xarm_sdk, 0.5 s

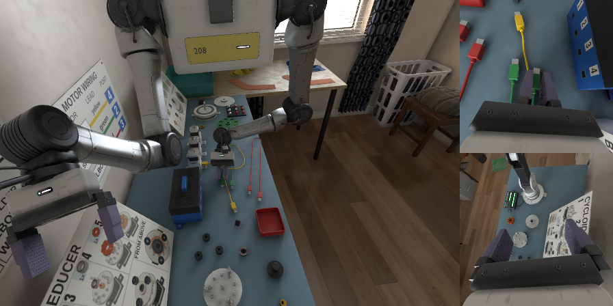R 591 -252 1186, 70 28 -66, 30 -95 -9, 94. L 132 -41 806, 79 -11 -60, -14 -99 -1, 15. Base. Camera 758 -35 1480, -75 4 -66, 10 99 -5
right.set_servo_cartesian([591.5, -252.1, 1186.3, -172.5, -48.4, 11.8])
right.set_gripper_position(850)
left.set_servo_cartesian([132.4, -40.9, 805.7, -179.3, -53.2, -8.6])
left.set_gripper_position(135)
base.move(0.0, 0.0, 0.0)

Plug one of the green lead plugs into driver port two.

right.set_servo_cartesian([591.5, -252.6, 1186.6, -172.5, -48.4, 11.8])
left.set_servo_cartesian([142.0, -44.2, 841.2, -179.8, -53.4, -17.9])
left.set_gripper_position(0)
base.move(-0.1, 0.0, 0.0)
